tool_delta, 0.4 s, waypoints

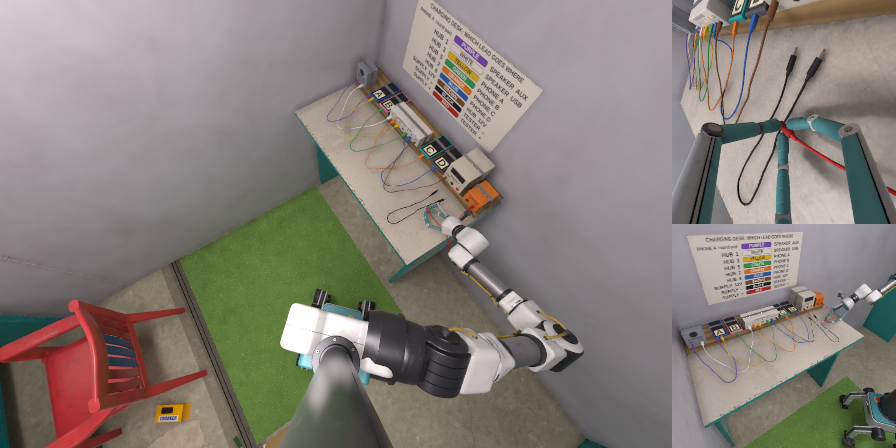R 406 1108 497, -26 64 72, 21 76 -61, 9, tips 0 -11 198, 10 4 199, -10 4 199. Base. Camera 1142, -1 93 36, 100 1 0

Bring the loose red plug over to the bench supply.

R508417432496509509491t500500500i497500499m503500499 B500500500
